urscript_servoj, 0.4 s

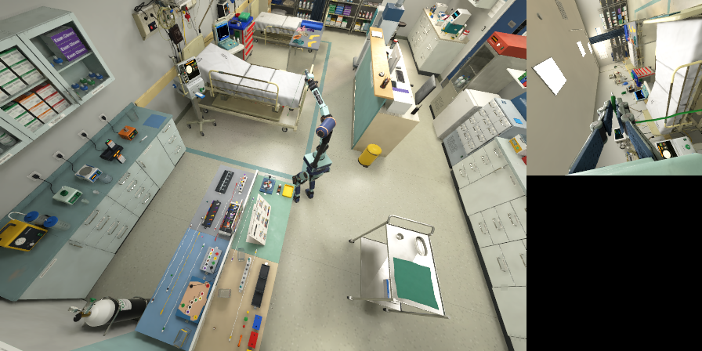R joints -26 9 -21 57 -42 33 -50, 685 -7 1704, 96 -27 1, 0 -1 -100, 10. Torso joints 400. Base. Camera -1003 1247 2764, 49 -24 -84, -38 -92 5
servoj([-0.4573, 0.1589, -0.3631, 0.9892, -0.7290, 0.5737, -0.8739])
rq_move(237)
set_torso([0.400])
set_base([0.000, 0.000, 0.0000])

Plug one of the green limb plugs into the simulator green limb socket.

servoj([-0.4569, 0.1619, -0.3629, 0.9866, -0.7284, 0.5742, -0.8736])
rq_move(255)
set_base([0.002, 0.001, 0.0019])
